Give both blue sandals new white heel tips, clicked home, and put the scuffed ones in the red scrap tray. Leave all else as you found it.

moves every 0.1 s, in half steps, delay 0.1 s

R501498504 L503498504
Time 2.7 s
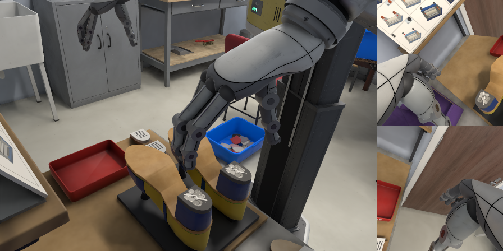C533 R450560435500600500406500467104t509490633i525612635m507613635r489613631e448510528 L514553321500600500594500534104t509510633i525388635m506387635r489387631e617541325

hold
Lr500511501
R502498502 Lr499545493
Li501500500r499564468
Lr500555443
Lr501527448
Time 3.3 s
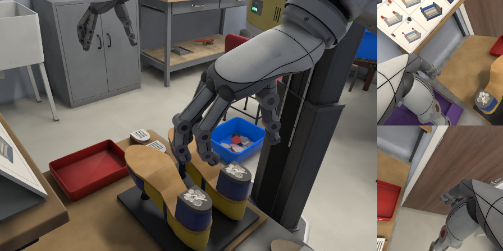C533 R450560435500600500406500467104t509490633i525612635m507613635r489613631e448510528 L514553321500600500594500534104t509510633i525388635m506387635r488443614e617541325

hold
hold
hold
Rt501505501i500504499m500501500
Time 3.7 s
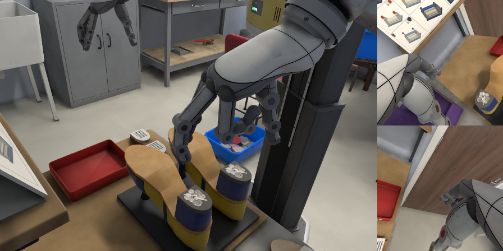C533 R450560435500600500406500467104t509490633i525612635m507613635r489613631e448510528 L514553321500600500594500534104t509510633i526388635m506387635r489457572e617541325

Rt504527505i501516493m500510499r500504499
Rt511565500i503531482m499525495r498513496
Rt517594480i504537473m499538487r495532484
Rt517587466i503527478m498540478r494533482
Ri501513487m499523485r494529479
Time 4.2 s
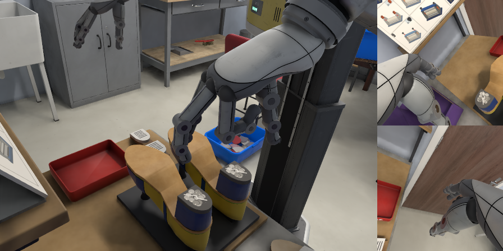C533 R450560435500600500406500467064t521565630i528645616m506645628r485635623e448510528 L514553321500600500594500534104t509510633i526388635m506387635r489457572e617541325

Rm499511490r497510491
Rt502508491i498499501m500503496
Rt499496498i492473521m499476515r500486511
Rt497478497i489438531m499424519r503444521
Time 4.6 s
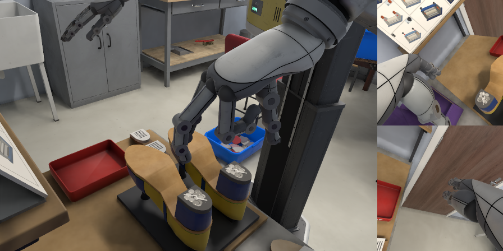C533 R450560435500600500406500467038t530603603i527652608m505662614r481652610e448510528 L514553321500600500594500534104t509510633i526388635m506387635r489457572e617541325

Rt494457490i493412524m501393484r506402496
Rt493451485i498428508m503413454r507407455
Ri502451497r506447443
Ri501479496
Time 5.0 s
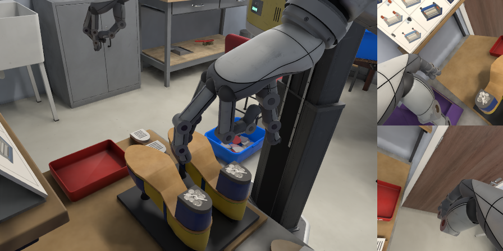C533 R450560435500600500406500467000t524558593i518565638m506550597r488547595e448510528 L514553321500600500594500534104t509510633i526388635m506387635r489457572e617541325

Rt499494497m500498492
Ri500498500m500500494r500500496
Ri500499500 B499497505
B497489516
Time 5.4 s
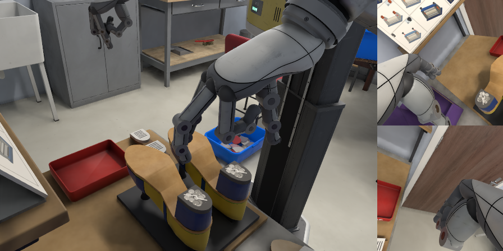C533 R450560435500600500406500467000t523548587i519553635m507547581r490544572e448510527 L514553321500600500594500534104t509510633i526388635m506387635r489457572e618541325

L501496504 B495477532
B493466548
B492457560
B490451569
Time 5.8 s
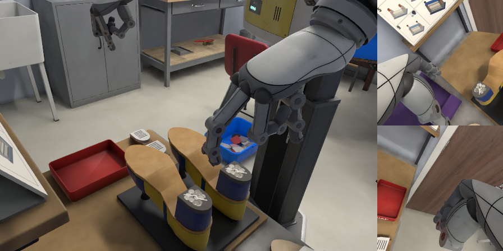C533 R453560432500600500410500457000t522548587i519552635m507547580r489543571e441510523 L528553325500600500590500543104t509510633i526388635m506387635r489457572e634541343

B490447573
B490448573
B491451569
L500500500 B492458561
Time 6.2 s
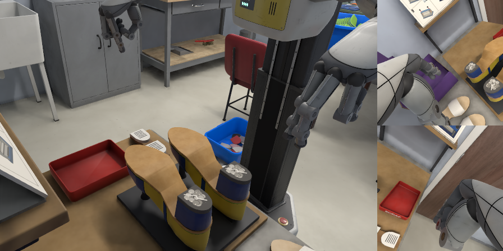C533 R461560428500600500420500440000t522548587i519552635m507547580r489543571e430510513 L556552338500600500580500561104t509510633i526388635m506387635r489457572e655541376

B493466548
B495477533
B497489516
hold
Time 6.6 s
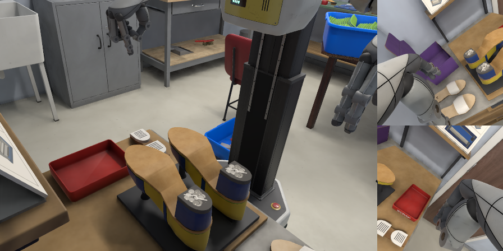C533 R465560425500600500428500431000t522548587i519552635m507547580r489543571e425510508 L570552348500600500572500570104t509510633i526388635m506387635r489457572e663541393

hold
hold
hold
hold
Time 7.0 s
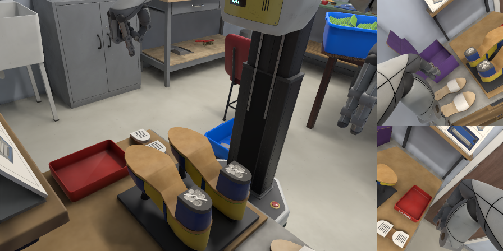C533 R466560424500600501429500430000t522548587i519552635m507547580r489543571e425510507 L572553347500600501571500570104t509510633i526388635m506387635r489457572e664541395

hold
hold
hold
hold
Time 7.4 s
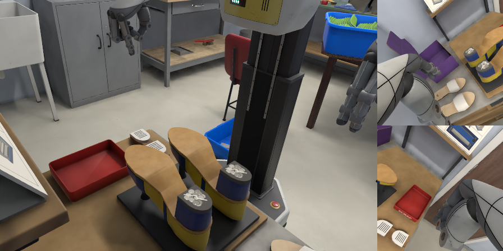C533 R465560425500600500428500430000t522548587i519552635m507547580r489543571e425510508 L571552348500600500571500570104t509510633i526388635m506387635r489457572e664541395

hold
R511504492498494500500 L485508507500502500500t501495501i500503501m500503500
R526512477494488501500 L465520509500504500500t501492501i500507501m500506500
R544524455493478503500 L439538512498506500500t502489500i500510500m500509500
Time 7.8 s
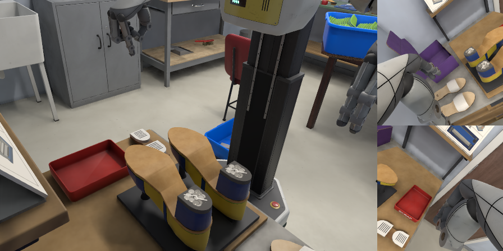C533 R467561423500600500430500428000t522548587i519552635m507547580r489543571e426511505 L569554348500600500572500569102t509508634i526389635m506389635r489457572e662541393

R555532438491472504500 L423552513498506500500t502490500i500510500m500511500
R564538429489468504500 L411560515t502490500i500509499m500511500
R569538426487466505500 L406562518t502490500i500509500m500511500e425550468
R572540427485464505500 L402562521t502490500i500510500m500511500e415562473
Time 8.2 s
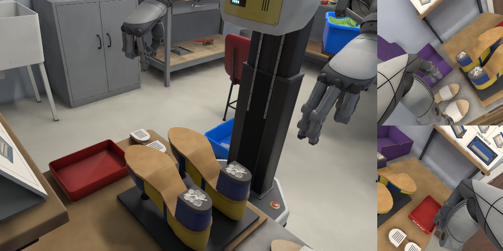C533 R478568409498600493446493416000t522548587i519552635m507547580r489543571e432516495 L553565350501600500574499567076t511495634i526402635m506402635r489457572e651547387

R572538427484464503500 L404562520t501496500i500505500m500505500
R570538428486464503500e538542454 L408560518t501496500i500505500m500505500
R569538426487464505500e538542456 L414558517t500495500r500499499
R571540425485462505500 L433546513t501478497i499511499m500511498r500499497
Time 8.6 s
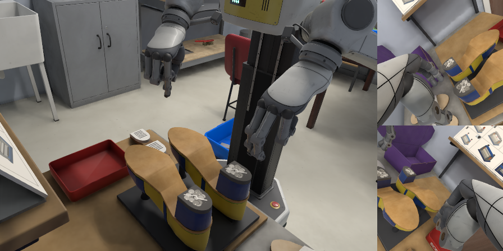C533 R491575395497599485466485407000t522548587i519552635m507547580r489543571e437522487 L537576353501600500574499567062t512488634i526409635m506409635r489457572e638556384

R571538425484464503500 L455532511t500499500i500502500m500501500r500499500
R568536428484466503500 L479514508t499504500r500500501
R563534435486468503500
R547526450488474502500 Li500498500
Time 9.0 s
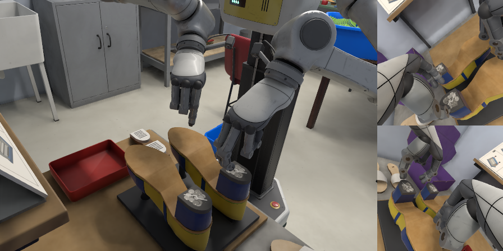C533 R505583379499597476490476403000t522548587i519552635m507547580r489543571e446528478 L526584355500600500574500567051t513481634i525414635m506414635r489456571e628562383

R532516465492482502500
R515508485
R504502497
hold
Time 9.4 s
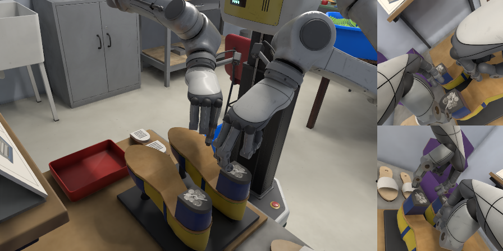C533 R513588371501596472504472404000t522548587i519552635m507547580r489543571e452530473 L526584355500600500574500567057t513485634i525412635m506412635r489456572e628563384

hold
hold
hold
R501496504
R501496506 L501496504
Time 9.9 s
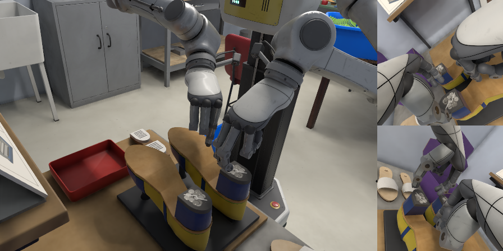C533 R512588371501596471503471404000t522548587i519552635m507547580r489543571e452530473 L526584355500600500574500567057t513485634i525412635m506412635r489456572e628563384

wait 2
L501498504
hold
R504504499 L501508504i500501500m500501500
R509514494 L500522502
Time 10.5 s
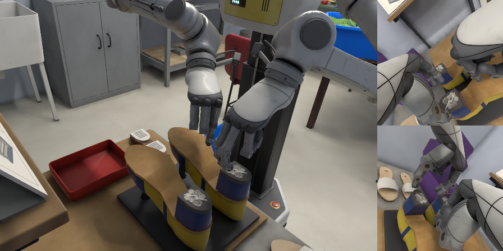C533 R513588371501596471503471404000t522548587i519552635m507547580r489543571e452530473 L526584355500600500574500567057t513485634i525412635m506412635r489456572e628563384

R516530489 L500536502
R519542484 L500538502
R516544487e529538490 L500534502t501496500i500503500m500503500
R507540495498500500500e518532499 L500526502t501495500i500505500m500505500
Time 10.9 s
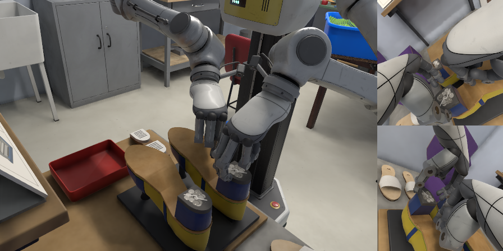C533 R516596367501596471504471404000t522548587i519552635m507547580r489543571e457535470 L527592355500600500574500567055t513485634i525414635m506413635r489456572e629566387

R502532502e511524502 L501516504i500505500
R499524504e508518500 Lt501496500i500505500m500505500
R501520504 Lt501497500i500505500m500505500
R501518504 Lt500497500i500505500m500505500
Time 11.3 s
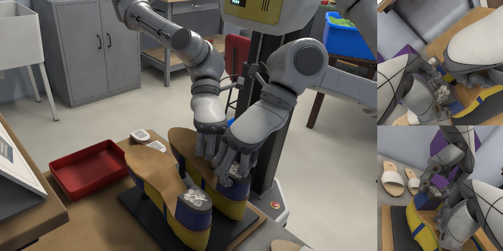C533 R516601367501596470504470405000t522548587i519553635m507547580r489543571e459539471 L527594355500600500574500567044t514480634i525420635m506420635r489456572e630567388

R498520502 Lt501497500i500501500m501505500
R496518503 Lt499500500i500501500m500501500
Ri500497499 Lt501481496i499511498m500510497r500500498
Ri500496499 Lt504462488i498521495m499519493r500500497
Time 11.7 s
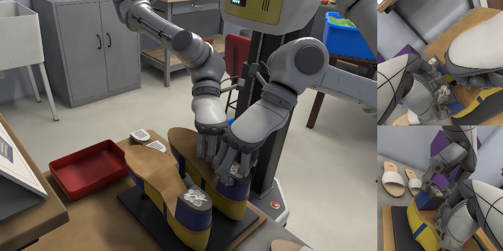C533 R517601367502595470504470405000t522548587i519554635m507547580r489543571e459540471 L527594355500600500574500567043t514479634i526420636m507421636r489456572e630567388

Lt506450479i497528491m499526489r500500497
Ri500495498 L498494502t506452479r500500497
L498484502t506451478i497529491m499527489r500500497
L498476502t506451478r500500497
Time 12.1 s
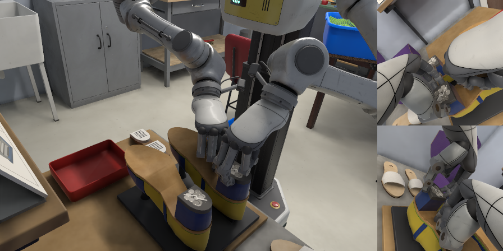C533 R517602366502595470504470405000t522548587i518552635m507547580r489543571e459540471 L527594355500600500574500567038t514476634i526422636m506422635r489456567e629567387

Ri500498499 L498468502t506451477i497529490r500500497
L498462502t506450477r500499497
L501464504t506449477i496527491r500499497
L500476502t506450477r500499497
